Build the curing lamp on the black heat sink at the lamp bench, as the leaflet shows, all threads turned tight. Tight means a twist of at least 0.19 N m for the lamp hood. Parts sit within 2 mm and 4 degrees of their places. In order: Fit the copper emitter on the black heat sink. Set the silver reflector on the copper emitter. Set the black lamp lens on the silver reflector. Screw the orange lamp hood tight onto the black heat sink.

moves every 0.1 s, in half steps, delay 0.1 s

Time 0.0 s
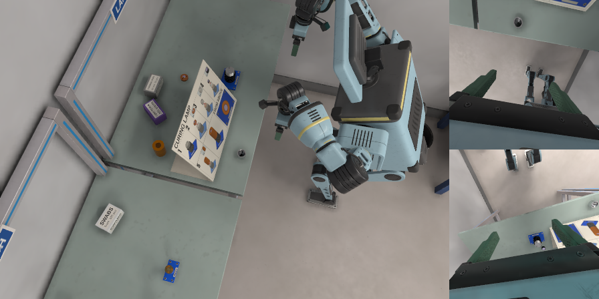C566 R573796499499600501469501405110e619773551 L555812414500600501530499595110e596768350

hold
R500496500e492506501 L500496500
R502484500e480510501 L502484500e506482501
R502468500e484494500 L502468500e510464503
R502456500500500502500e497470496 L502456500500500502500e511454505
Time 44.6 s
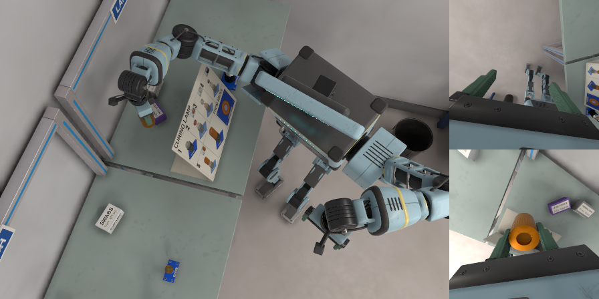C566 R429800417500600500454500589051e462773481 L575782307499600500428500569110e650733322

B498501484
B497502473
B496503462
B494504452
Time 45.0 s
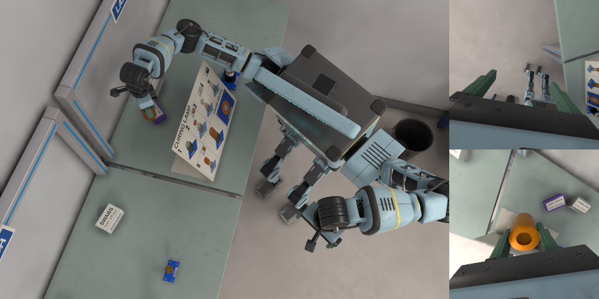C566 R430800427500600500460500592051e466773487 L569782309499600500432499574110e646733320

B493505443
B493506436
B492506431
B492506427
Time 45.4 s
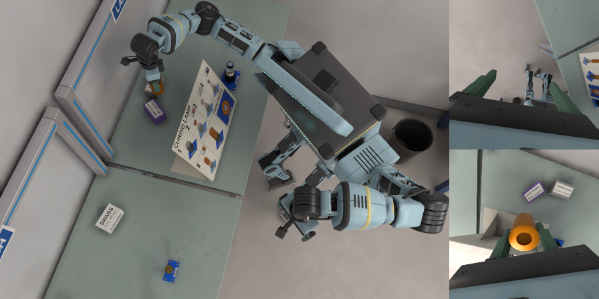C566 R436800458500600500477500597051e481773508 L552782316499600500447500585110e631733313

B492506424
B491507422
B491507423
B492506427
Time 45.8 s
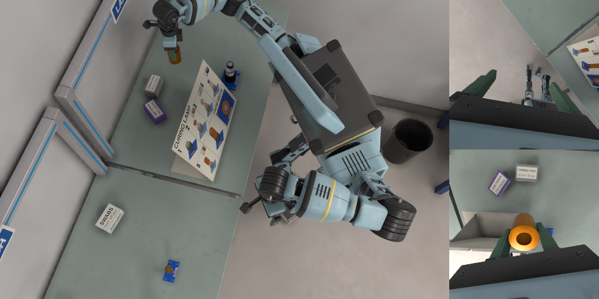C566 R453800494500600500500500600051e508773532 L532782329500600500468500595110e608733308

B493505431
B493505437
B493505444
B494504452
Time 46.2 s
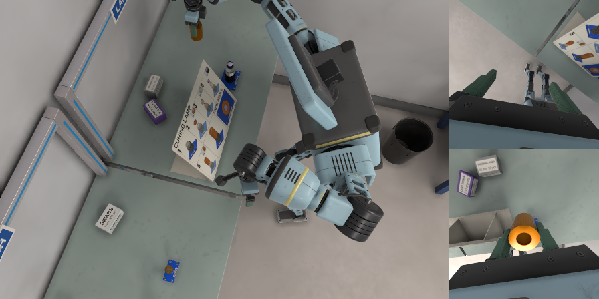C566 R474800522500600500521500598051e537773549 L517782344500600500488500599110e587733308

B496503462
B497502473
B498501484
hold
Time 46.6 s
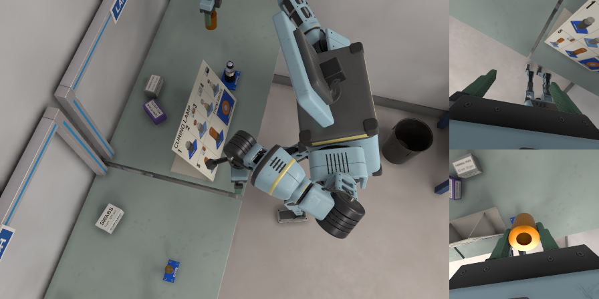C566 R487800534500600500531500595051e555773555 L512782353500600500499500600110e575733310

hold
hold
hold
hold
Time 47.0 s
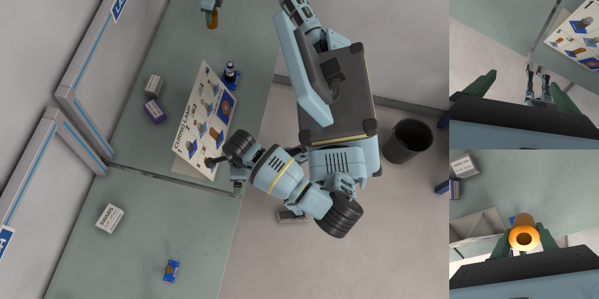C566 R487800535500600500531500595051e556773555 L511782353500600500499499600110e574733310

R503502496500488500500
R505506493500474500500
R510512492500456500500
R512516488500442500500
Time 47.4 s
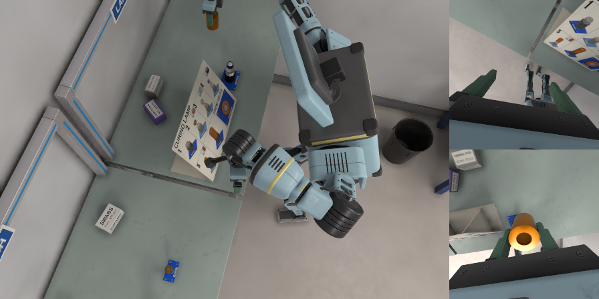C566 R488801534500600500518500598051e556773556 L511782353500600501499499600110e574733310

R513518486500438500500
R513518486500436500500
R513518486500434500500
R513518484500436502500e511508508
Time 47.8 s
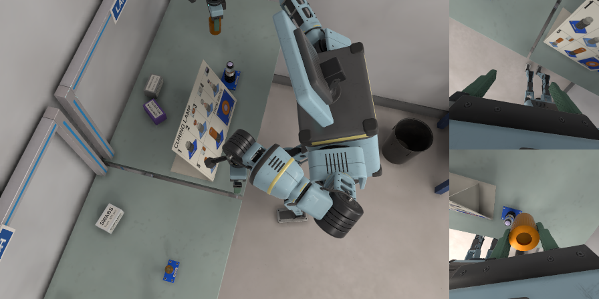C566 R491805531501600500470500595051e558776557 L511782354500600501499499600110e574733310

R513518484500436502500e509502506
R515518486500434500500
R515518486500434500500
R513518486500436500500
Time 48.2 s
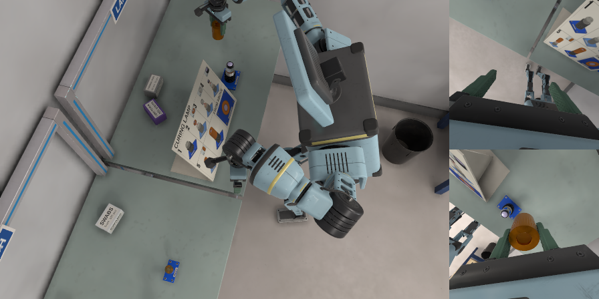C566 R494809528500600500432500573051e560778559 L511782353500600501499499600110e574733310

R513518484500436500500
R513518484500434500500
R513518486500434500500
R513518486500436500500e508502503
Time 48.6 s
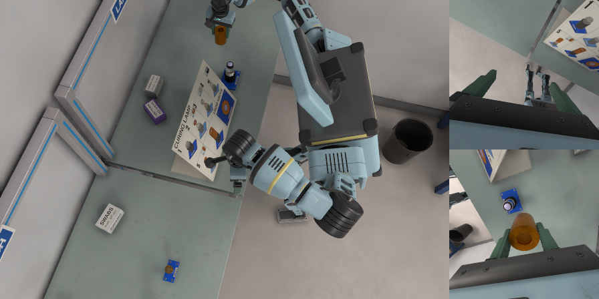C566 R497814524500600500403500525051e561781560 L511782353500600501499499600110e574733310

R515522482500436500500
R518524481500436500500
R518526481498436500500
R518526481500434500500
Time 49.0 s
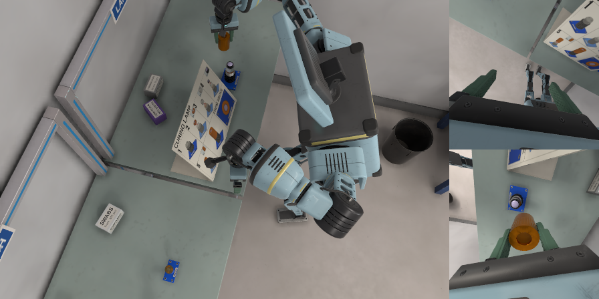C566 R500818521500600500402500482051e562782561 L511782353500600501499499600110e574734310

R515524482500434500500
R513522484500436500500
R513522486500436500500
R512520488500436500500e504504501
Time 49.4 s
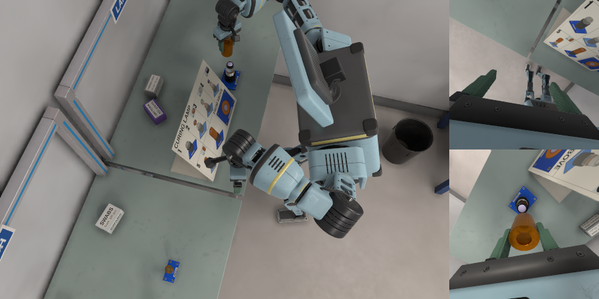C566 R503824517500600500422500437051e563785562 L511782354500600501499499600110e574733310

R510520490500434500500e502502500
R508518489500434500500e500504500
R508518491500436500500e502506502
R505516493500436500500e504504503
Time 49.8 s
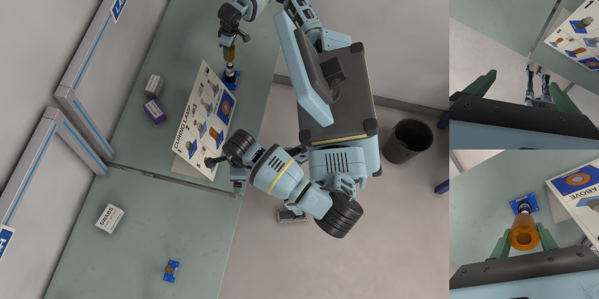C566 R506829514500600500468500405051e564786562 L511782353500600500499500600110e574733310

R505514495500434500500e500504500
R505514497500436500500e500504500
R502514498500442500500
R500512498500452500500
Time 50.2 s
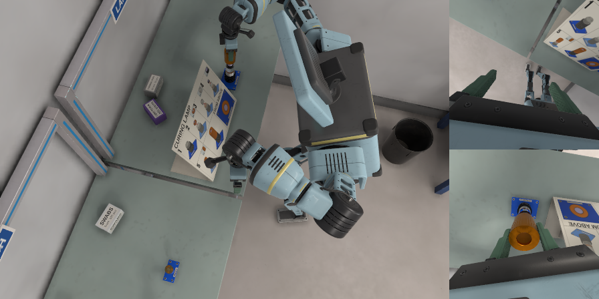C566 R506832513500600500511500401051e564787563 L511782354500600501499499600110e574733310

R500508500500466500500
R500504500500480500500
R500502500500490500500
hold
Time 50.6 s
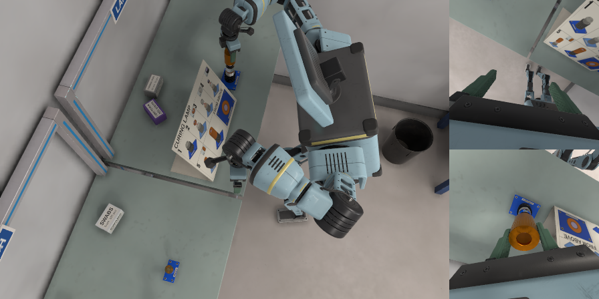C566 R507834513501600500538500408051e564788563 L511782354500600501499499600110e574733310

hold
R500510498
R500522498
R500528500
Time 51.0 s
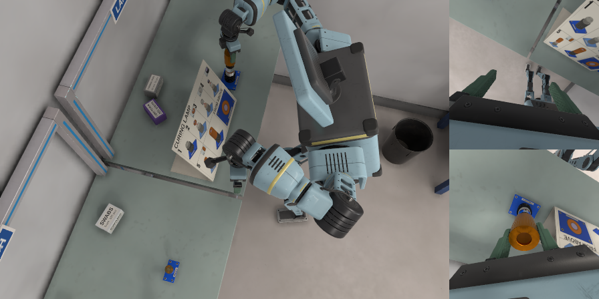C566 R506836513500600500539500408051e564789563 L511782353500600501499499600110e574733310

R500528500
R502530500500500502500
R502530500
R500530500
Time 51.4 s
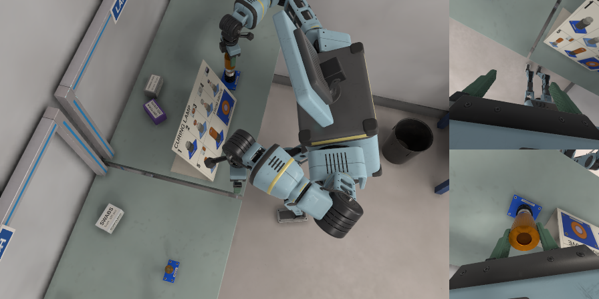C566 R507843513500600500539500408051e565791563 L511782354500600501499499600110e574733310

R500528500
R500528500
R500524500
R500520500
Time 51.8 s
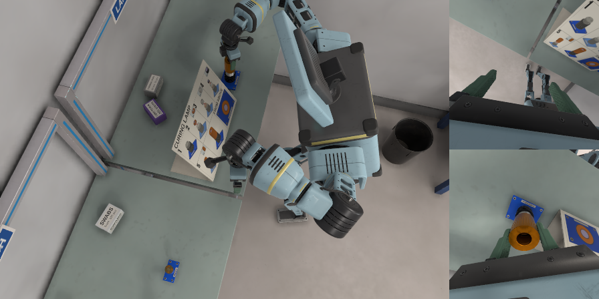C566 R507849513500600500539500408051e565793563 L511782354500600501499499600110e574733310

R500514500
R500512500
R500512500
R500512500
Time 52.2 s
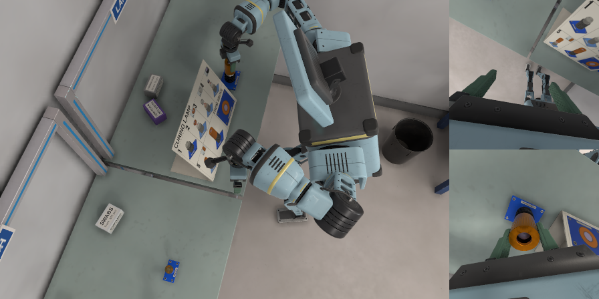C566 R507853513500600500539500408051e565794563 L511782353500600501499499600110e574733310

R500510500
hold
hold
hold
R500506502500546500500e500494500
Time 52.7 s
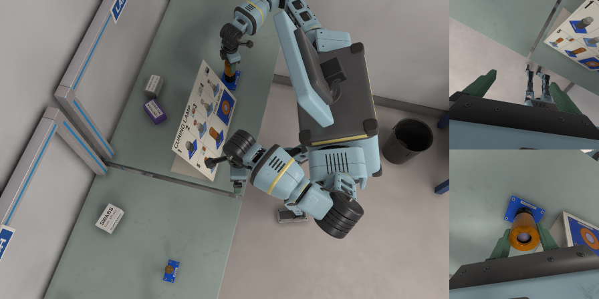C566 R507854513500600500539500408051e564794563 L512782353499600501499499600110e574733310

R500506502498590498500
R500506502498604498500
R500506502498606498500
R500504502498606500500
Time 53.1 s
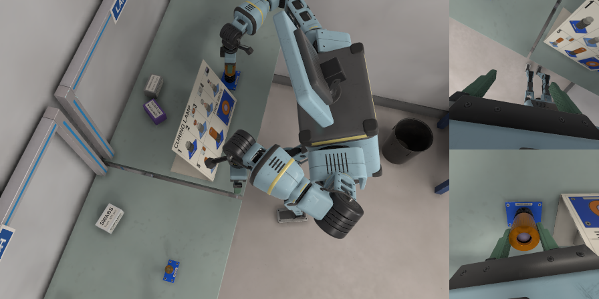C566 R507854513500600501487501401051e564794563 L512782353500600501499499600110e574734310

R500504502498606500500e502496500
R500504502498606500500
R500504502498606500500
R500504502498606500500
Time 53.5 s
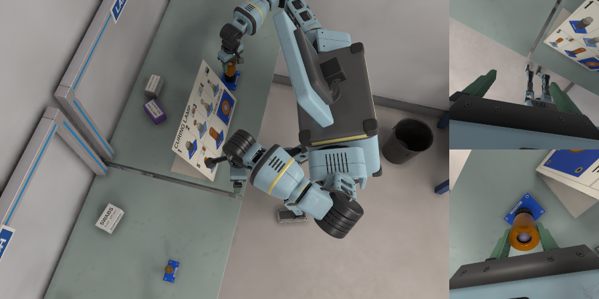C566 R507854513500600501420500440051e564793563 L511782353499600501499499600110e574733310

R500504502498606500500
R500504502498608500500e502496500
R500504502498608500500
R500504502498606500500
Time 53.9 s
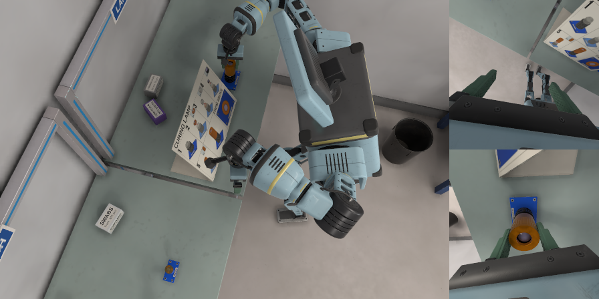C566 R507854513500600501400500505051e564793563 L511782353500600501499499600110e574733310

R500504502498606500500
R500504502498606500500
R500504502498606498500e500496500
R500504502498606498500
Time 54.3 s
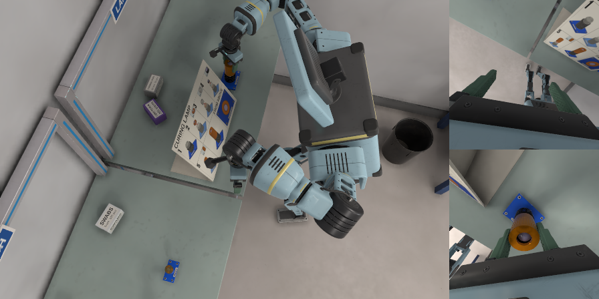C566 R507854513499600500442499582051e565794563 L511782353500600501499499600110e574733310

R500504502498606498500
R500504502498606498500
R500504502498608498500
R500504502498608500500e500496500
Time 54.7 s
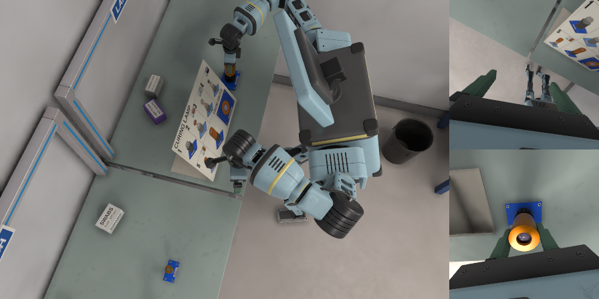C566 R507854513499600501518499598051e564794563 L512782353500600501499499600110e574733310

R500504502498606500500
R500504502498606500500
R500502502498606500500
R500502502498606500500e502498500
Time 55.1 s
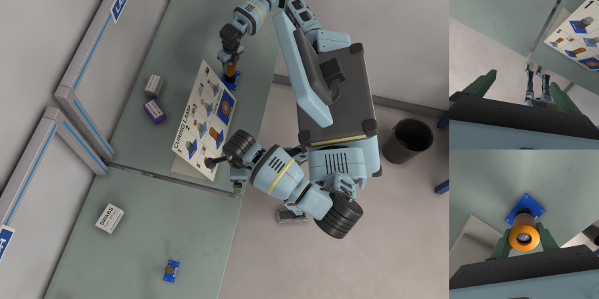C566 R507854513500600501583500555051e564793563 L511782353499600501499499600110e574734310

R498502502498606500500
R498502502498606500500
R500502502498600500500
R500502502498562500500
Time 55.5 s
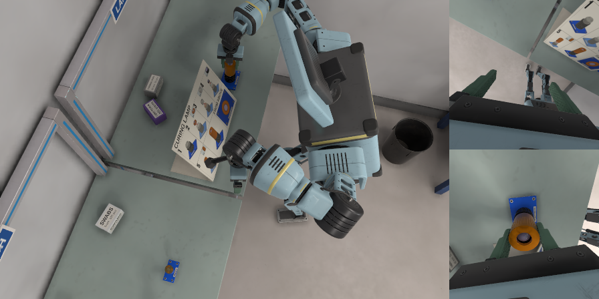C566 R507854513500600501598500479051e564794563 L512782353499600501499499600110e574734310

R500502502500522500500
hold
hold
R500504502500500500513
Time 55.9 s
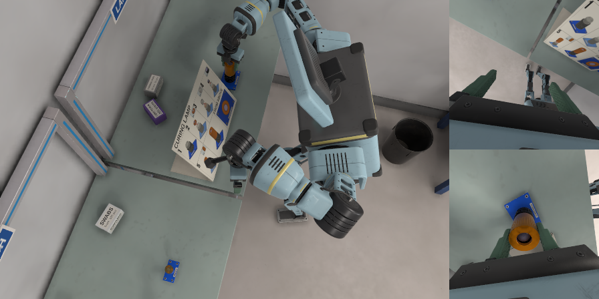C566 R507854513500600500588500453051e564794563 L511782353500600501499499600110e574734310

hold
hold
hold
R500498500500494500500
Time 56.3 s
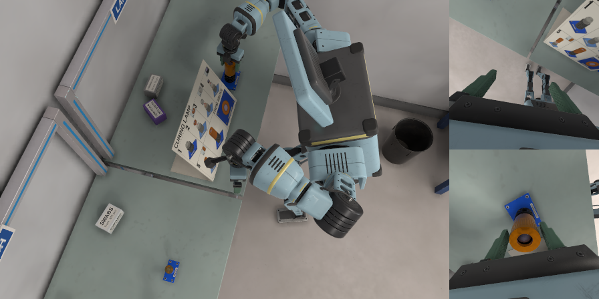C566 R507855513500600500588500453064e564794563 L511782354500600500499500600110e574734310

R500498500500458500500e500492500
R500500500500418500500
R498500500500400502500
R500500500500398500500
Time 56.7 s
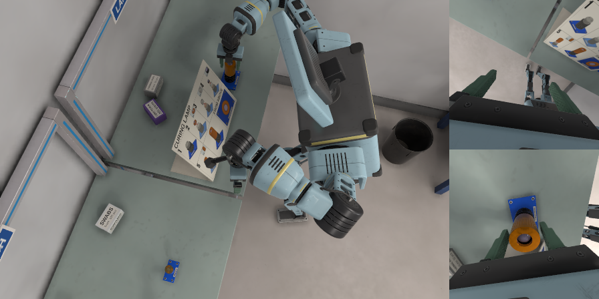C566 R507854513500600500600500493064e564793563 L511782353500600501499499600110e574734310

R500500500500396500500
R498500500500396502500e500496500
R500500500500398502500
R500498500500398500500
